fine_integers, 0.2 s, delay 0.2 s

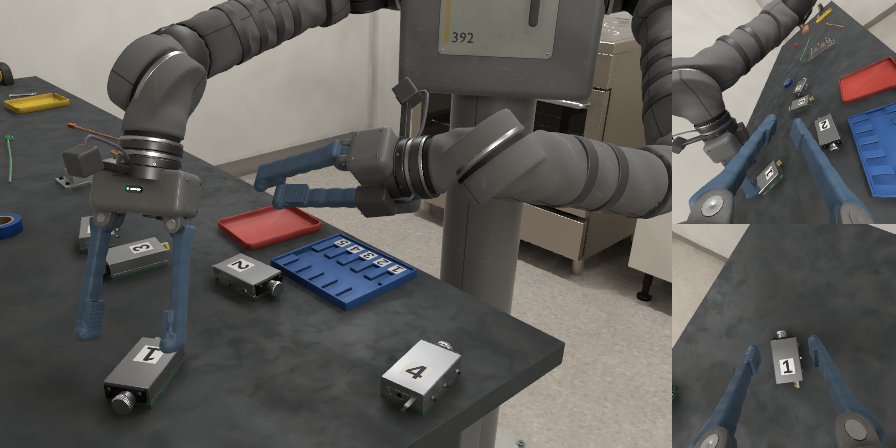R 737 -284 74, 47 4 -88, 8 -100 0, 76. L 553 -197 169, -14 -95 -26, -58 29 -76, 22. Camera 1195 77 437, -87 -28 -41, -30 95 -1
73710,-28382,7392,-30301,-1172,-7507,7609,55253,-19717,16901,5579,-21056,15295,2243

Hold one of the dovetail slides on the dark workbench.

73788,-28397,6254,-30278,-1148,-7576,7609,55234,-19710,16913,5578,-21050,15301,2243
